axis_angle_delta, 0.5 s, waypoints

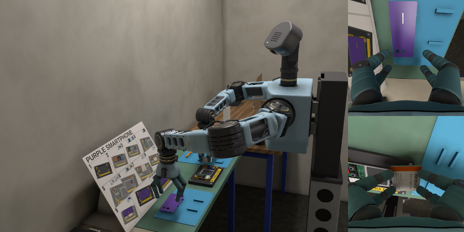R 407 -45 847, 0 0 -100, 20 -98 0, 40, tips 19 -28 113, 19 28 113, -19 28 113, -19 -28 113. L 427 342 874, 0 0 -100, -100 -4 0, 63, tips 19 40 131, 19 -40 131, -19 -40 131, -19 40 131. Base. Camera -43 1345 1512, 38 -88 -29, -92 -39 -4

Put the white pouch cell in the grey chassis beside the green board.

right position: -1.6 4.4 0.1; rotation: 0.01 0.00 1.00 50.3; gripper: 2.5; thumb: 0.0 0.4 -0.1; index: 0.0 -0.8 -0.4; middle: 0.0 -0.8 -0.3; ring: 0.0 0.7 -0.3
left position: 0.0 0.0 0.0; gripper: 6.4; thumb: 0.0 -0.1 0.0; index: 0.0 0.0 0.0; middle: 0.0 0.0 0.0; ring: 0.0 0.0 0.0
base: 0.0 0.0 0.0
